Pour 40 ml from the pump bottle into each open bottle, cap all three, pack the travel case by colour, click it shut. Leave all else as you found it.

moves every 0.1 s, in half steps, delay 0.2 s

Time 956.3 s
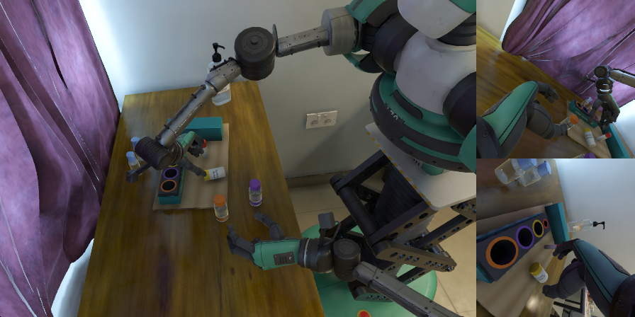C546 R467666409555582514475500597066t515506624i524587625m506587625r490540566l479539559e508595429 L498655352449524583585500553054t515488625i524418626m506419625r490460566l478461559e602622270

hold
hold
hold
hold
hold
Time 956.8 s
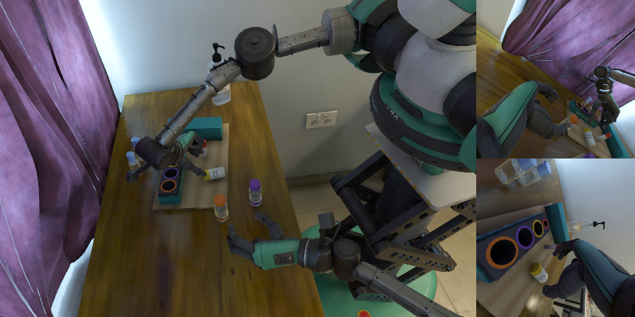C546 R467666409555582514475500597066t515506624i524587625m506587625r490540566l479539559e508595429 L498655352449524583585500553054t515488625i524418626m506419625r490460566l478461559e602622270

hold
hold
hold
hold
hold
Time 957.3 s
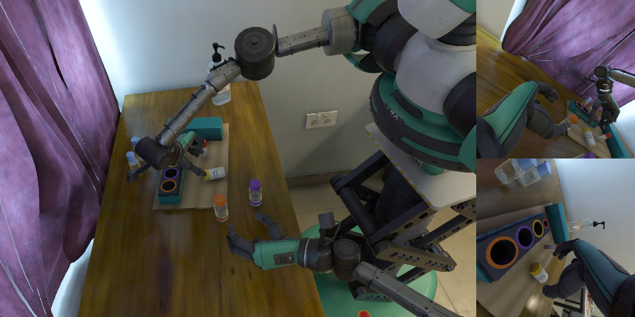C546 R467666409555582514475500597066t515506624i524587625m506587625r490540566l479539559e508595429 L498655352449524583585500553054t515488625i524418626m506419625r490460566l478461559e602622270

hold
hold
hold
hold
hold
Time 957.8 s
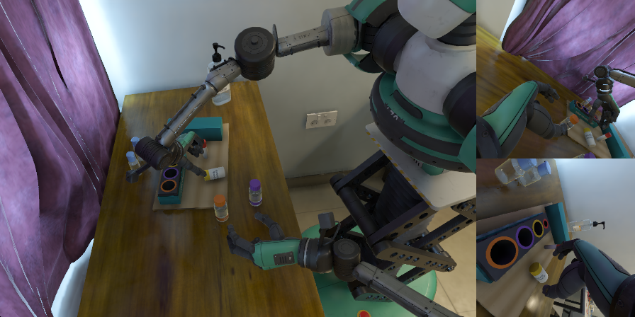C546 R467666409555582514475500597066t515506624i524587625m506587625r490540566l479539559e508595429 L498655352449524583585500553054t515488625i524418626m506419625r490460566l478461559e602622270

hold
hold
hold
hold
hold
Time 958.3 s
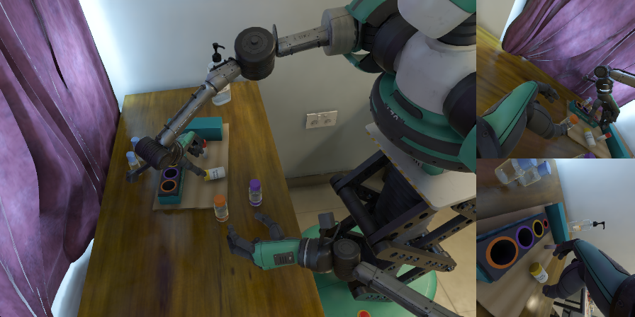C546 R467666409555582514475500597066t515506624i524587625m506587625r490540566l479539559e508595429 L498655352449524583585500553054t515488625i524418626m506419625r490460566l478461559e602622270

hold
hold
hold
hold
hold
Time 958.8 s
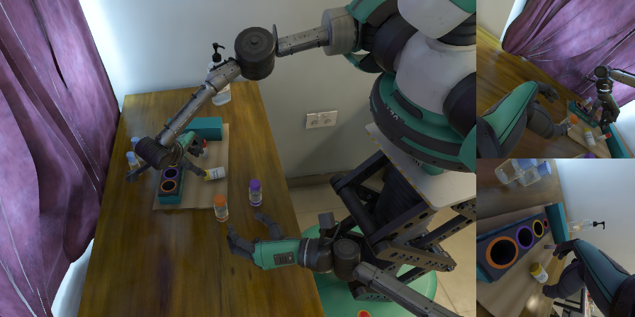C546 R467666409555582514475500597066t515506624i524587625m506587625r490540566l479539559e508595429 L498655352449524583585500553054t515488625i524418626m506419625r490460566l478461559e602622270

hold
hold
hold
hold
hold
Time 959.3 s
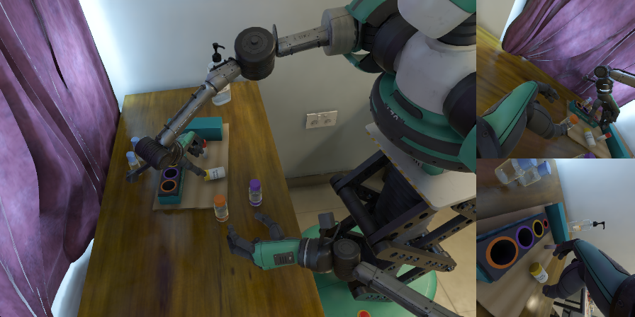C546 R467666409555582514475500597066t515506624i524587625m506587625r490540566l479539559e508595429 L498655352449524583585500553054t515488625i524418626m506419625r490460566l478461559e602622270

hold
hold
hold
hold
hold
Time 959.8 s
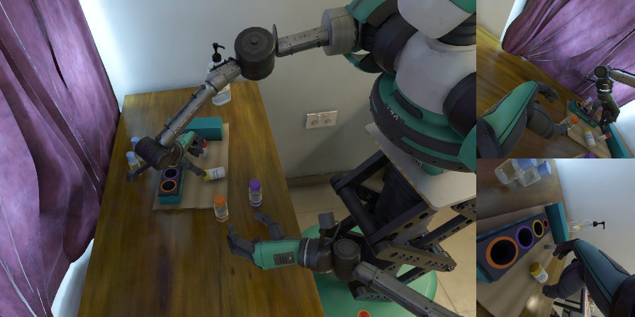C546 R467666409555582514475500597066t515506624i524587625m506587625r490540566l479539559e508595429 L498655352449524583585500553054t515488625i524418626m506419625r490460566l478461559e602622270

hold
hold
hold
hold
hold
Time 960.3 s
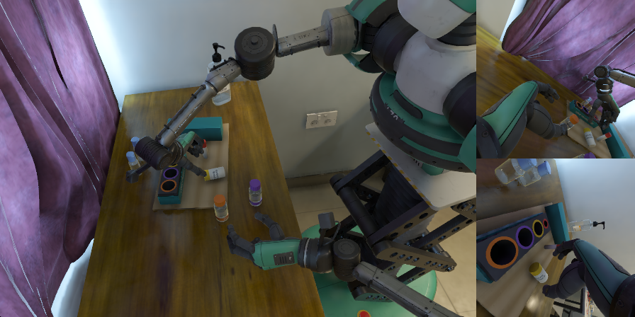C546 R467666409555582514475500597066t515506624i524587625m506587625r490540566l479539559e508595429 L498655352449524583585500553054t515488625i524418626m506419625r490460566l478461559e602622270

hold
hold
hold
hold
hold
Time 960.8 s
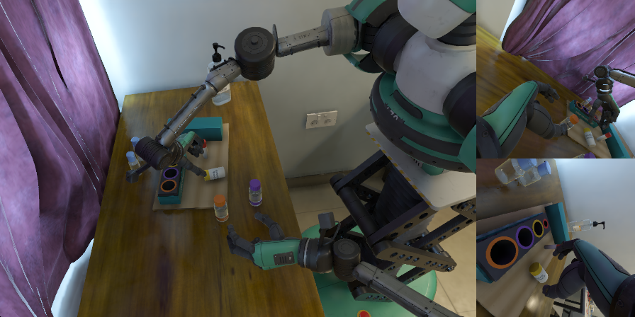C546 R467666409555582514475500597066t515506624i524587625m506587625r490540566l479539559e508595429 L498655352449524583585500553054t515488625i524418626m506419625r490460566l478461559e602622270

hold
hold
hold
hold
hold
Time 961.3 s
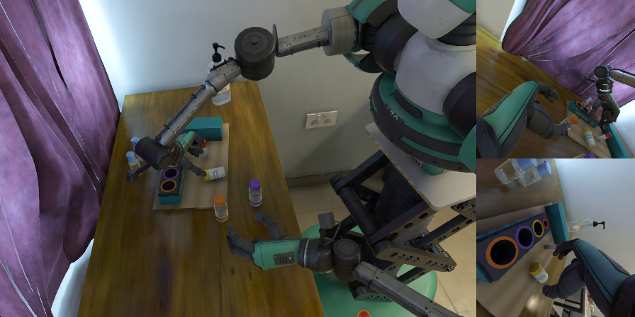C546 R467666409555582514475500597066t515506624i524587625m506587625r490540566l479539559e508595429 L498655352449524583585500553054t515488625i524418626m506419625r490460566l478461559e602622270

hold
hold
hold
hold
hold
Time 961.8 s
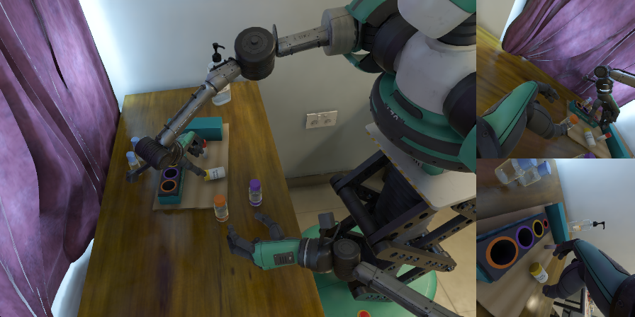C546 R467666409555582514475500597066t515506624i524587625m506587625r490540566l479539559e508595429 L498655352449524583585500553054t515488625i524418626m506419625r490460566l478461559e602622270

hold
hold
hold
hold
hold
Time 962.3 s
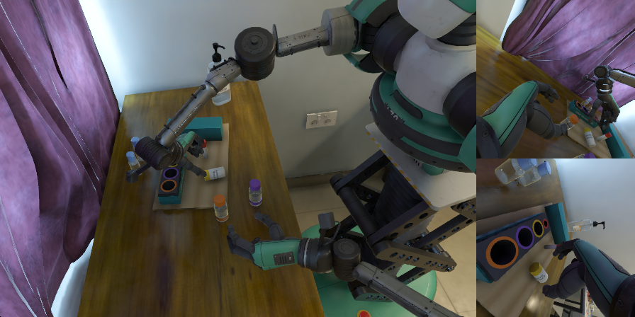C546 R467666409555582514475500597066t515506624i524587625m506587625r490540566l479539559e508595429 L498655352449524583585500553054t515488625i524418626m506419625r490460566l478461559e602622270

hold
hold
hold
hold
hold
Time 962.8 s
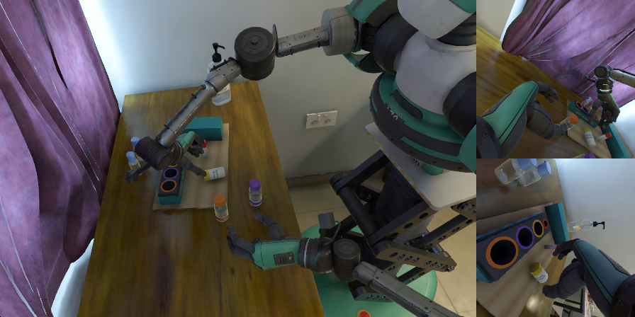C546 R467666409555582514475500597066t515506624i524587625m506587625r490540566l479539559e508595429 L498655352449524583585500553054t515488625i524418626m506419625r490460566l478461559e602622270

hold
hold
hold
hold
hold
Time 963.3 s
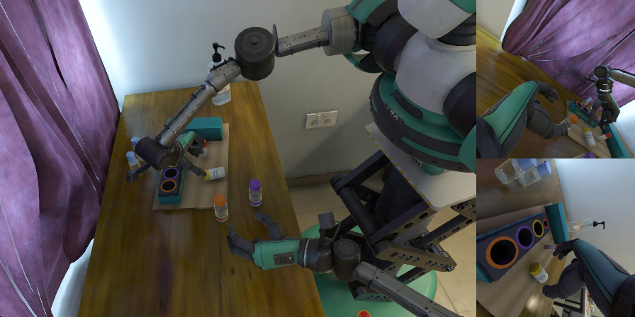C546 R467666409555582514475500597066t515506624i524587625m506587625r490540566l479539559e508595429 L498655352449524583585500553054t515488625i524418626m506419625r490460566l478461559e602622270

hold
hold
hold
hold
hold
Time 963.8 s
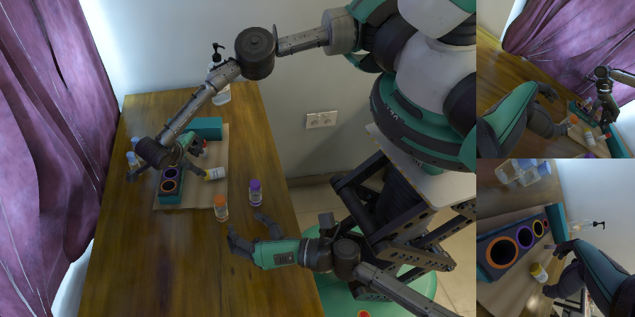C546 R467666409555582514475500597066t515506624i524587625m506587625r490540566l479539559e508595429 L498655352449524583585500553054t515488625i524418626m506419625r490460566l478461559e602622270

hold
hold
hold
hold
hold
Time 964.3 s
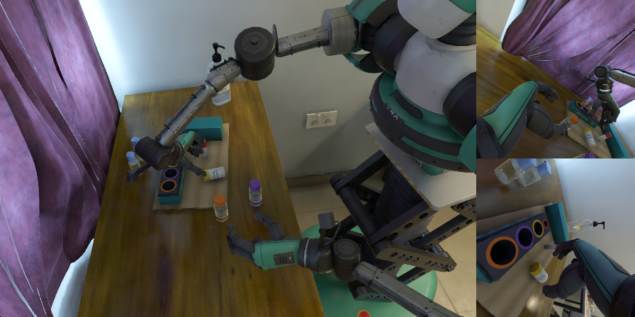C546 R467666409555582514475500597066t515506624i524587625m506587625r490540566l479539559e508595429 L498655352449524583585500553054t515488625i524418626m506419625r490460566l478461559e602622270

hold
hold
hold
hold
hold
